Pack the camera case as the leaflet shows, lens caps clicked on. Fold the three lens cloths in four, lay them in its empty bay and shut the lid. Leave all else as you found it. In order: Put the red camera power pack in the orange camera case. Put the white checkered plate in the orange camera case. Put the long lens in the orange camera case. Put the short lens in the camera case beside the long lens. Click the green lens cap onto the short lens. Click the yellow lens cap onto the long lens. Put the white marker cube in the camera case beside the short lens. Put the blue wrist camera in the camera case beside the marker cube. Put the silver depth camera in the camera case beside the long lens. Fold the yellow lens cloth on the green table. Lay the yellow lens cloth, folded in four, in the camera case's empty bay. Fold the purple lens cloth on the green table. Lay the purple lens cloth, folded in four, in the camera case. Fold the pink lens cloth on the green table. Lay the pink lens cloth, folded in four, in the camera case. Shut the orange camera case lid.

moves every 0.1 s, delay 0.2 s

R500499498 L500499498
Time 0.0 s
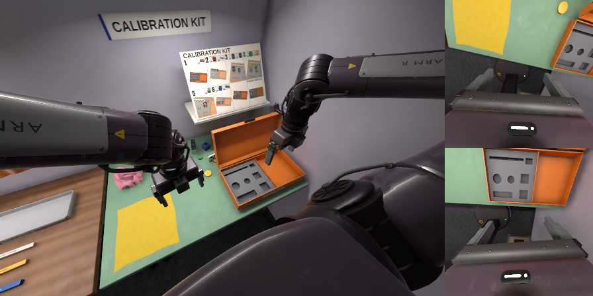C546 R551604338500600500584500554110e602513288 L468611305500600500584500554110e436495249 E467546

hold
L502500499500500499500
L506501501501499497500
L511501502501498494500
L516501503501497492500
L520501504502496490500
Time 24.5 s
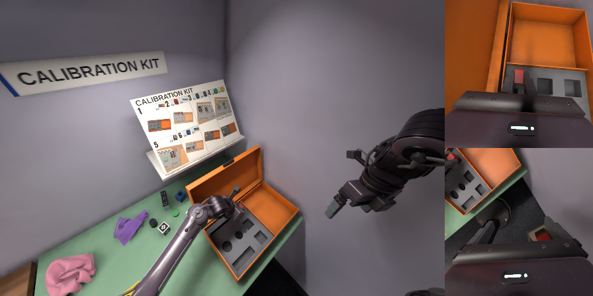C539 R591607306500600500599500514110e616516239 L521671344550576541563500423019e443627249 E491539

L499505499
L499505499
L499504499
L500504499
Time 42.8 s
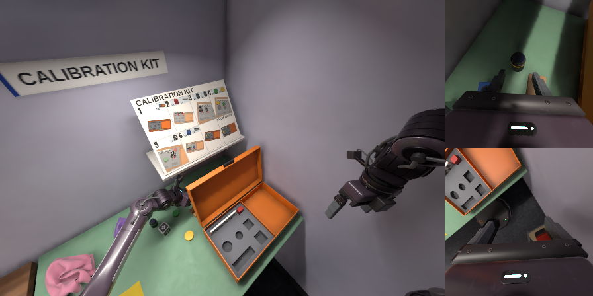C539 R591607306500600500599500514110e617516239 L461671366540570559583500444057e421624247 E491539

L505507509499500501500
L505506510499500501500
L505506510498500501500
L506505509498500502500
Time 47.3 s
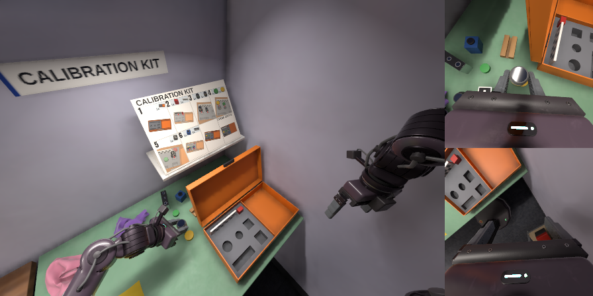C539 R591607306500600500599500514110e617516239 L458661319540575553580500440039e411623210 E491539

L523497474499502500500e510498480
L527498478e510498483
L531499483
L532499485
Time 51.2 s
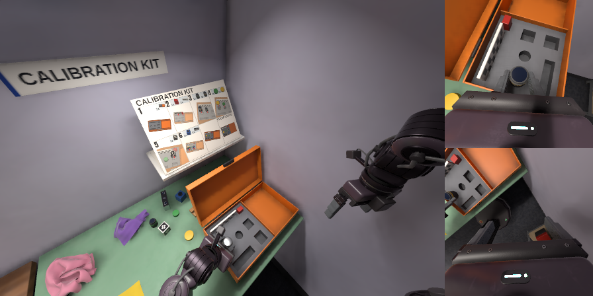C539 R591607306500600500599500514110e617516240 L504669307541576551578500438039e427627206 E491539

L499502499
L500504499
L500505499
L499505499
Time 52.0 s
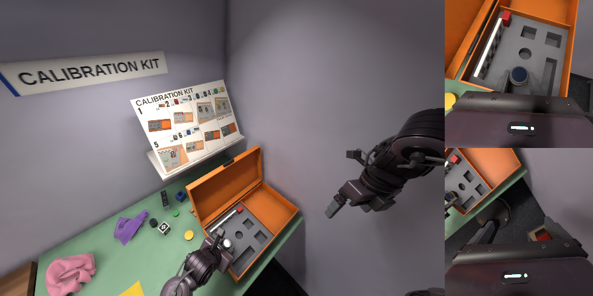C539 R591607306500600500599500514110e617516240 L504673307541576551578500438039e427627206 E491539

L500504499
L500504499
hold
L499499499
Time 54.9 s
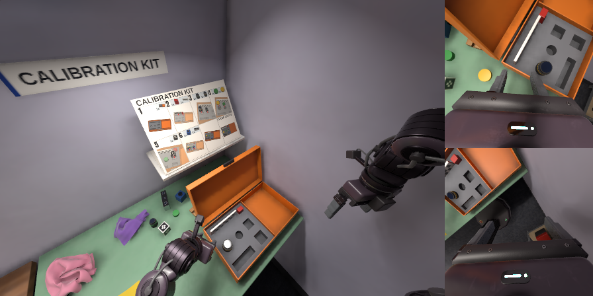C539 R591607306500600500599500515110e617516240 L482663308524585548590498457050e428626202 E491539

L476498502495492503500
L491499500e494501506
Le491501506
L499500500500500500503e494501506
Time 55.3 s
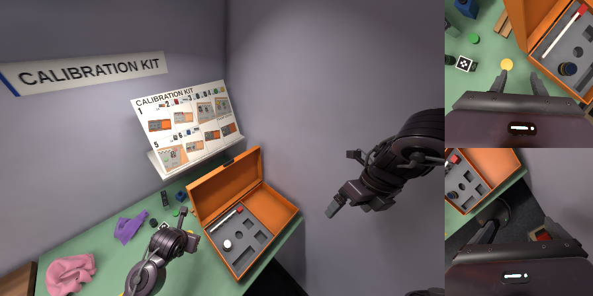C539 R591607306500600500599500514110e617516240 L467662310512590541596499472050e433627202 E491539

L491501503498496499500e508503506
L479503507495491499500
L473504509493488499500
L472504510492487499500
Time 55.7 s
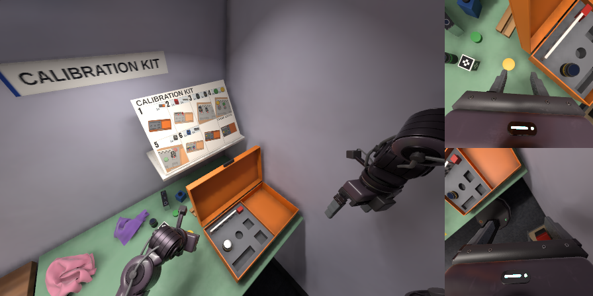C539 R591607306500600500599500514110e617516240 L466662311511591540597499475050e431627205 E491539

L471504510493487499500
L471504510493487499500
L470504509492487499500
L471504509493488500500
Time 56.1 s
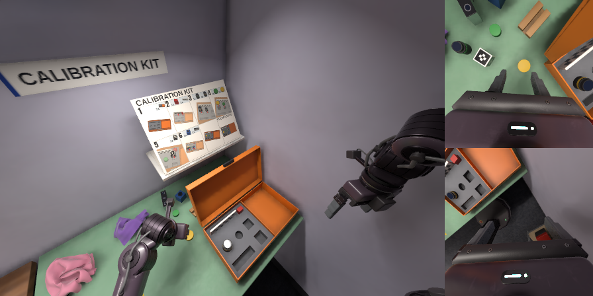C539 R591607306500600500599500514110e616516239 L453664315506595532600496494053e444629210 E491539

L471504510493488500500
L471503510492487499500
L472503510493487499500
L472504509493487500500
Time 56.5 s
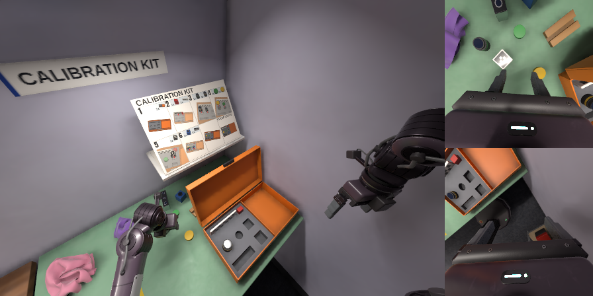C539 R591607306500600500599500514110e617516239 L441666320502598521599495514053e447630220 E491539

L471504509493487500500
L471503510493487499500
L472503509492487499500
L473503509493488500500
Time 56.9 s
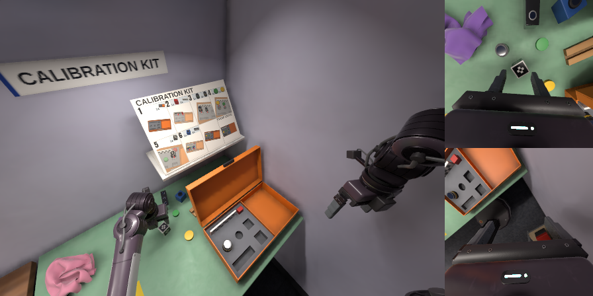C539 R591607306500600500599500514110e617516239 L429668325500599510594497534053e444630232 E491539

L480502506495491500500
hold
hold
L500499499
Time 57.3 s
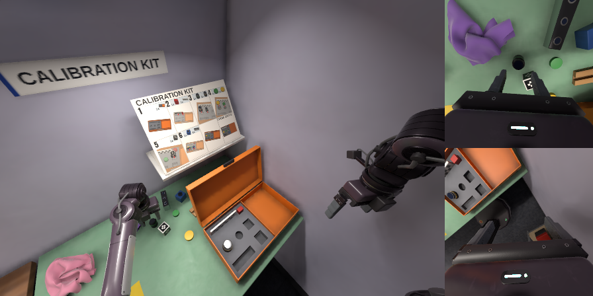C539 R591607306500600500599500514110e617516239 L418670328500600499587500550053e440629242 E491539

hold
L498504501
L497509503
L496511505501500500500
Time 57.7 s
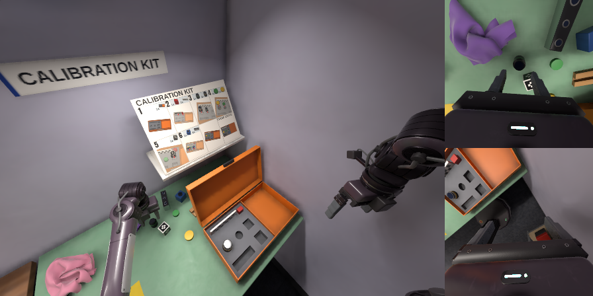C539 R591607306500600500599500515110e617516239 L418670329500600499587500550053e439629242 E491539

L496512505501500500493
L497514503
L499516500
L500513499
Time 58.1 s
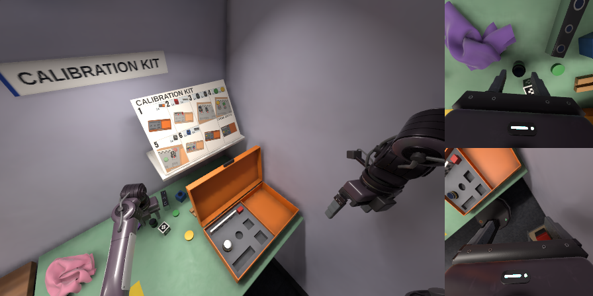C539 R591607306500600500599500514110e617516239 L417674331500600500587500550053e438628243 E491539

hold
hold
hold
hold
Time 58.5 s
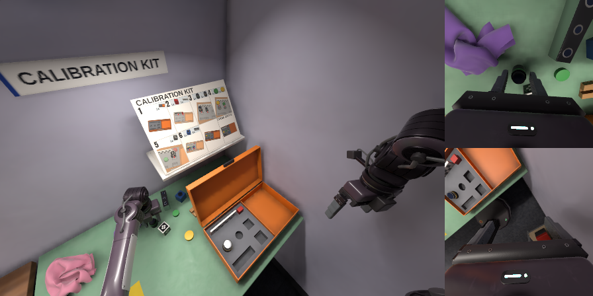C539 R591607306500600500599500515110e617516239 L417680331500600500587500550046e438628243 E491539

L499499499501501500460
L499500499501501500460
L499500499500500500468
hold
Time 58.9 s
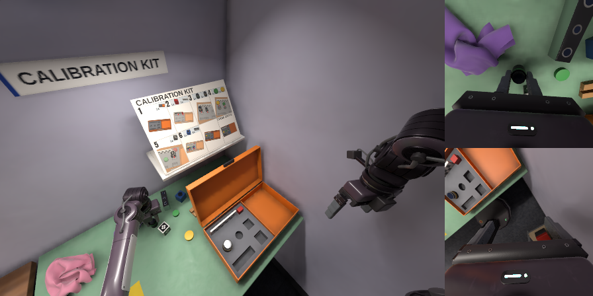C539 R591607306500600500599500514110e617516239 L417679331500600501587500549031e438628243 E491539

hold
hold
hold
hold
L500500499500500500510
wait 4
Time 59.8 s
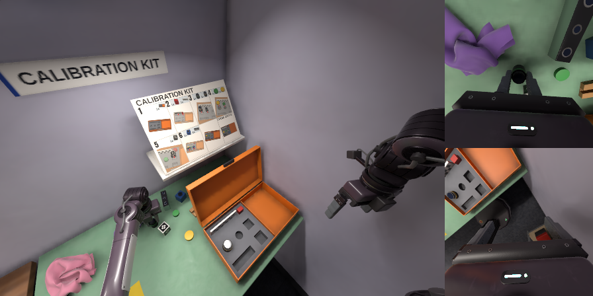C539 R591607306500600500599500515110e617516239 L417679331500600500587500550031e438628243 E491539

hold
L499499499
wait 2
L499500500506500503500
L498499500511500506500
L498499499513499507500
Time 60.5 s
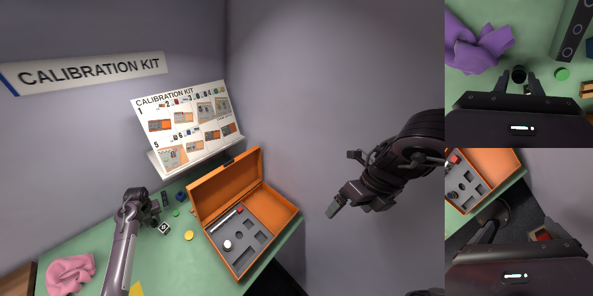C539 R591607306500600500599500514110e617516239 L417679331500600500587500550041e438628243 E491539

L498499500513500507500
L498499500513500507500
L499498501513500507500e475498476
L499498501513500507500
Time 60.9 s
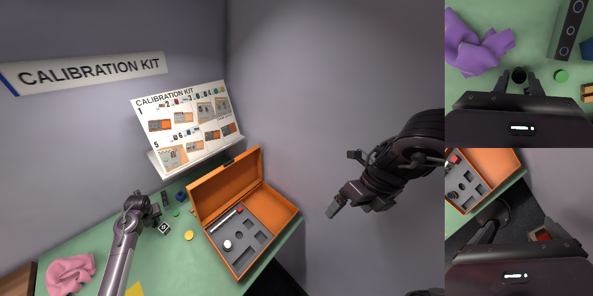C539 R591607306500600500599500514110e617516239 L416679332490598518587500550041e434630232 E491539

L499499500512500506500
L499499499507500504500
hold
hold
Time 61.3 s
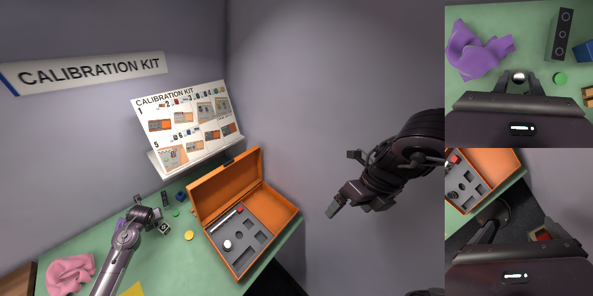C539 R591607306500600500599500515110e617516239 L416679332480591536587500550041e422628222 E491539

L500500499
hold
hold
L499500499501500500460
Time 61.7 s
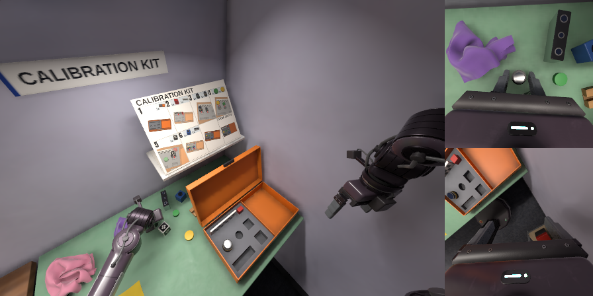C539 R591607306500600500599500514110e617516239 L416678332478590538587500550041e420628221 E491539

hold
hold
hold
hold
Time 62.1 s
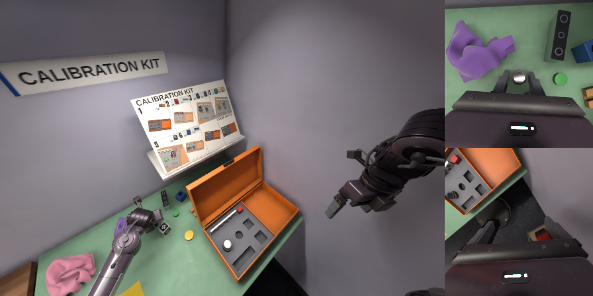C539 R591607306500600500599500514110e617516239 L416679332478590538587500550041e420628221 E491539

hold
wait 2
L501486498
L502473497
L502467497
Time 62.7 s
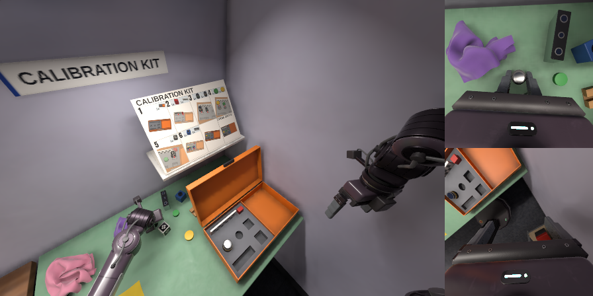C539 R591607306500600500599500514110e617516239 L416679332478590538587500550031e420628221 E491539

L504469495500501500500
L516478490500506500500
L527489484501512500500
L532493481502515501500
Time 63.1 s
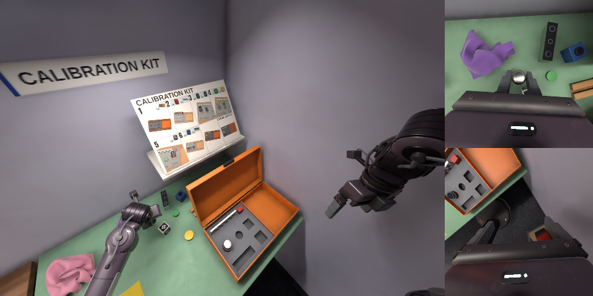C539 R591607306500600500599500514110e617516239 L417666331479590539587500549031e422628220 E491539

L534493480502515501500
L534492480502515500500
L533493481502515500500
L532495483501514500500
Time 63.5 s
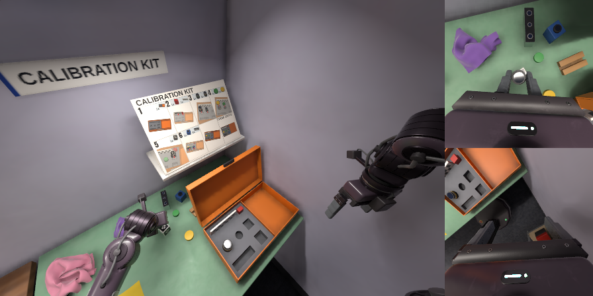C539 R591607306500600500599500515110e617516239 L431662324486589544595500531031e422627212 E491539

L531498485500513500500
L531499485500512500500
L530498485500511500500
L530498485500511499500
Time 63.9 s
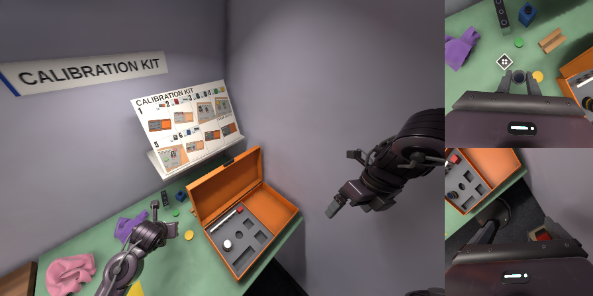C539 R591607306500600500599500515110e617516240 L445660317495588547600500510031e420625206 E491539

L531498486500511499500
L531498485500511500500
L531497486500512500500
L532498492500511499500
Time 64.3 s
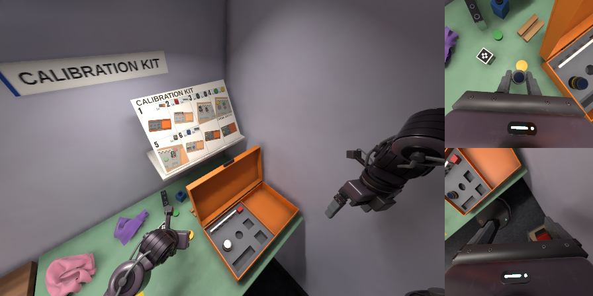C539 R591607306500600500599500514110e617516240 L459659310504588547600500493031e416623205 E491539

L534499498499510500500
L535499501499509500500
L536499501499509500500
L536499500499509500500
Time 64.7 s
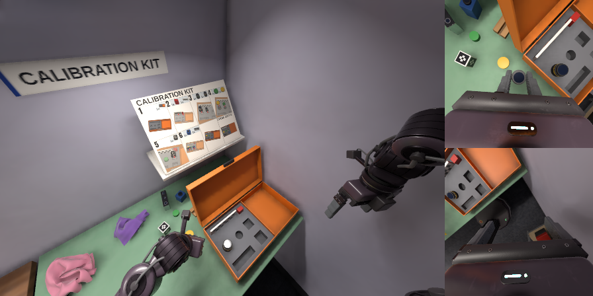C539 R591607306500600500599500515110e617516240 L473659307511588546597500477031e414624211 E491539

L535499500499509500500
L535499500499509500500
L535498500499509500500
L535498500499509500500
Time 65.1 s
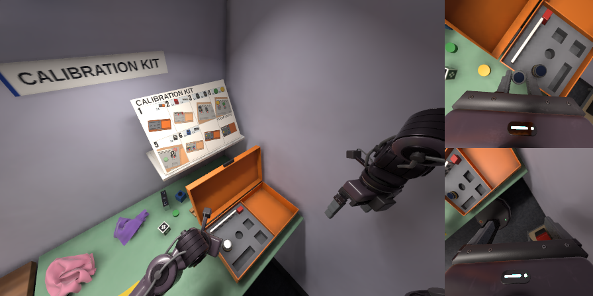C539 R591607306500600500599500514110e617516239 L491659308517589542593500462031e422628222 E491539

L534499501499509500500
L530502509499506500500
L526504517
L524504520
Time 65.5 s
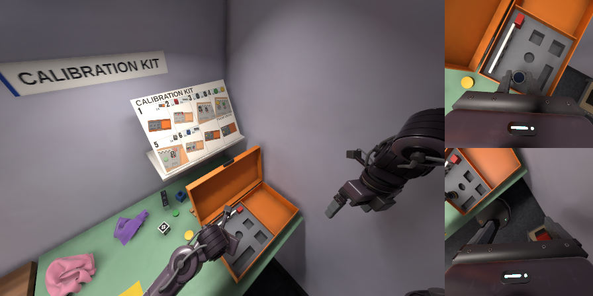C539 R591607306500600500599500514110e617516239 L505658308521590538587500451031e429630228 E491539

L522506519
L513513511
L504518502
L498512499
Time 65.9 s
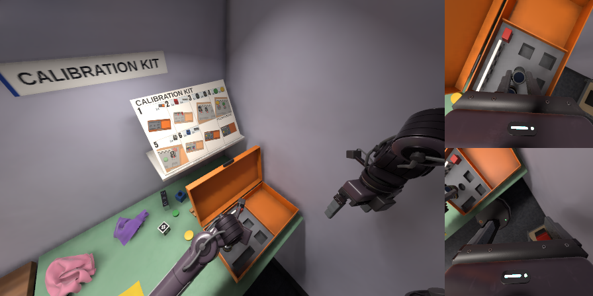C539 R591607306500600500599500514110e616516239 L516661317522590537586500450031e438630238 E491539

L498503498
hold
hold
hold
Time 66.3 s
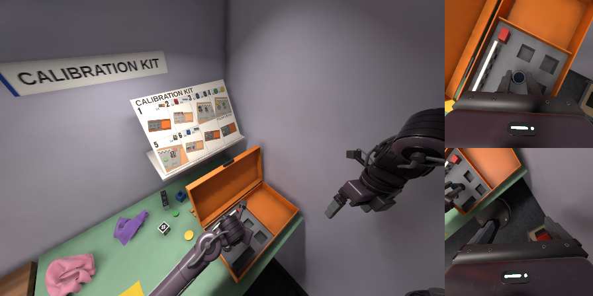C539 R590607306500600500599500514110e617516239 L517666318522590537586500450031e437629239 E491539

hold
L499500499
L499502499
L499504499
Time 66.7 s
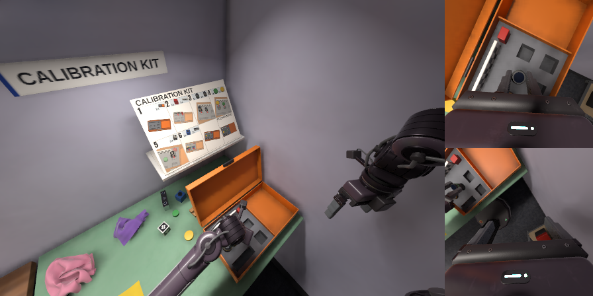C539 R591607306500600500599500514110e616516239 L517666318522590537586500450031e437629239 E491539

L499505499
L499505499
L499504499
L499504499
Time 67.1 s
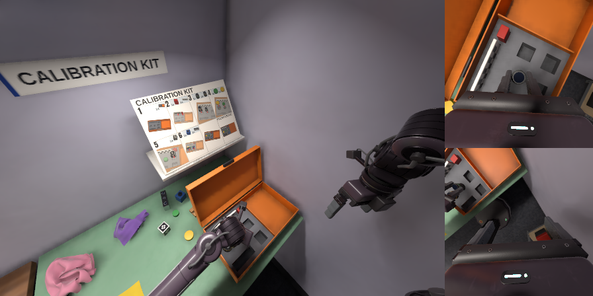C539 R591607306500600500599500515110e616516239 L517669318522590537586500450031e437629239 E491539

L499505499
L499505499
L500504499
L500504498501500500500
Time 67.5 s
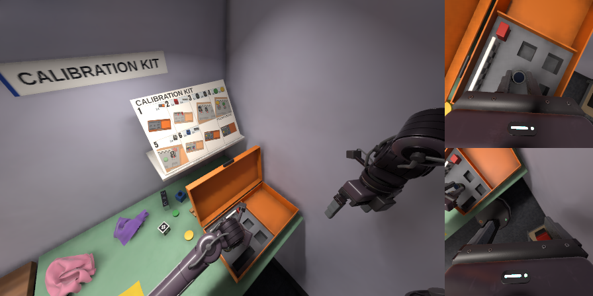C539 R591607306500600500599500514110e616516239 L517671318522590537586500450031e436629239 E491539

L499504498
L499505499
L499505499
L499505499
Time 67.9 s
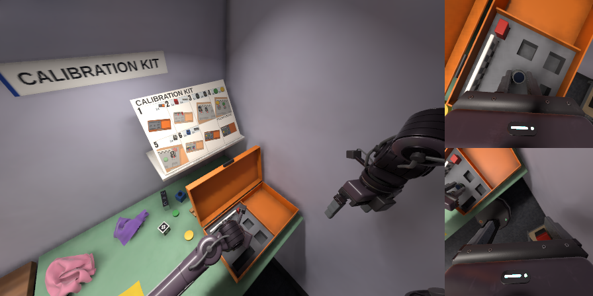C539 R591607306500600500599500514110e616516239 L517673318522590538586500450031e435629240 E491539

L499504499
hold
hold
L499500499500500500511
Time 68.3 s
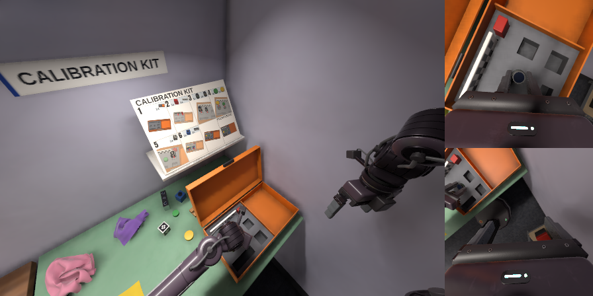C539 R591607306500600500599500514110e616516239 L517675318522590538586500450031e434629240 E491539

hold
hold
hold
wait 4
L499492498
